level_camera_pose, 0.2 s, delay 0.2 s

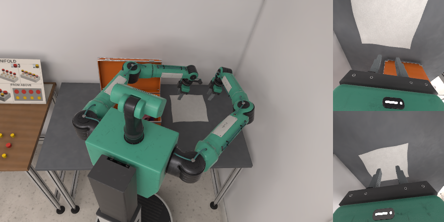R 377 1174 1124, -24 97 0, 2 0 -100, 42. L 175 1182 1119, -24 97 -1, 1 -1 -100, 40. Base. Camera 1329, 6 77 64, 100 -8 0
R594794531476597500502500400042 L544795530476597499501499400040 B500500500

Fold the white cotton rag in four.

R594809534474597499504500400042 L543810531474597498504499400040
